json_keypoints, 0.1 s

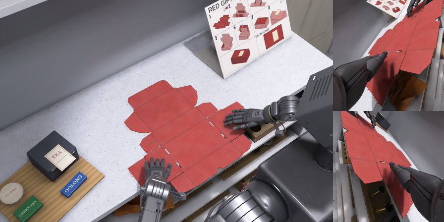R 401 -190 842, 11 7 -99, 79 61 13, 19, tips 47 87 63, 24 115 86, 6 121 93, -13 118 86, -34 104 71. L 406 194 854, 11 -5 -99, -81 57 -12, 18, tips 46 -87 63, 24 -117 86, 6 -119 95, -14 -120 84, -33 -101 74. Base. Camera -92 536 2021, 49 -36 -79, -59 -81 1
{"right": {"points": [388.6, -199.0, 960.6, 386.2, -202.1, 839.1, 416.5, -178.8, 844.1], "thumb": [46.8, 87.1, 62.7], "index": [23.6, 115.4, 86.2], "middle": [5.5, 121.2, 93.3], "ring": [-13.3, 118.1, 86.2], "little": [-33.8, 104.1, 70.8]}, "left": {"points": [393.3, 200.1, 973.5, 390.9, 205.2, 852.1, 421.9, 183.1, 856.6], "thumb": [46.2, -87.0, 62.7], "index": [23.5, -116.7, 85.8], "middle": [6.0, -119.1, 95.1], "ring": [-14.1, -119.6, 84.2], "little": [-33.1, -101.2, 74.2]}, "base": [0.0, 0.0, 0.000]}

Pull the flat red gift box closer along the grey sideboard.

{"right": {"points": [385.6, -172.8, 967.6, 392.1, -177.6, 846.4, 419.5, -152.3, 852.7], "thumb": [46.9, 87.0, 62.8], "index": [22.6, 118.9, 82.7], "middle": [5.1, 119.0, 95.0], "ring": [-14.3, 120.7, 82.5], "little": [-34.1, 105.2, 70.0]}, "left": {"points": [440.3, 218.0, 979.7, 444.1, 230.7, 858.5, 474.1, 200.4, 863.9], "thumb": [47.0, -87.0, 62.7], "index": [22.5, -119.8, 82.1], "middle": [4.0, -125.9, 89.4], "ring": [-15.0, -121.2, 82.3], "little": [-33.7, -103.2, 71.3]}, "base": [0.1, 0.0, 0.000]}
